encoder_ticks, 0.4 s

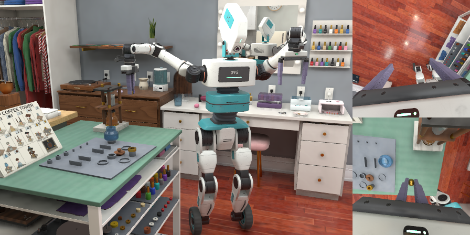R joints 53 140 -59 95 118 -92 90, 107 -644 283, 1 1 -100, -80 60 0, 19. L joints 138 25 -123 72 -47 97 -144, 497 195 375, 0 0 -100, 0 -100 0, 128. Torso joints 391. Base. Camera 2146 -770 654, -95 19 -25, 20 98 0
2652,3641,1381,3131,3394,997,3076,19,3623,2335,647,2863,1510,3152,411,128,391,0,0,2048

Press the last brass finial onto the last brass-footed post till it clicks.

2655,3607,1380,2890,3349,904,2766,0,3623,2335,647,2862,1510,3152,411,128,391,0,0,2048
